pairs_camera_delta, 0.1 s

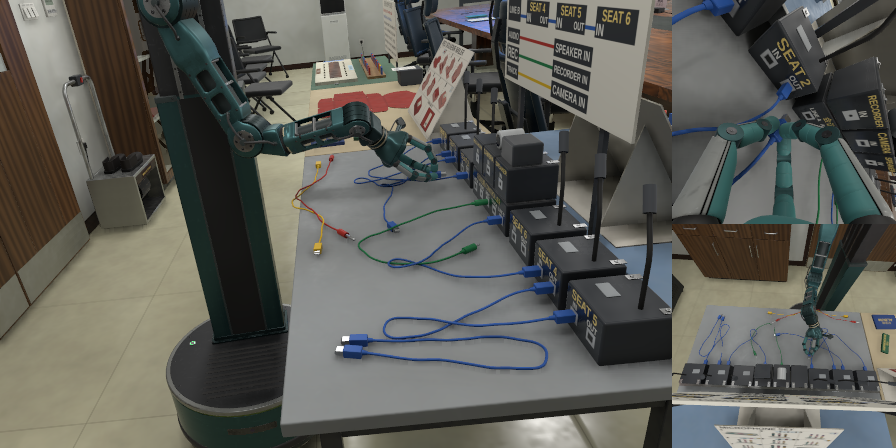R 242 -135 1288, 88 46 10, 12 -1 -99, 6, tips 0 -15 153, 2 1 147, -14 8 153. Base. Camera 508, -10 -90 -43

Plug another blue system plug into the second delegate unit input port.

position x=+11 y=-23 z=+21 rotation rx=-0.7 ry=-4.3 rz=-2.5 grip=-6 thumb thumb_x=+0 thumb_y=+8 thumb_z=-4 index index_x=+0 index_y=+1 index_z=+1 middle middle_x=+11 middle_y=-6 middle_z=-5 | base forward=+0 left=+0 turn_left=+0.0
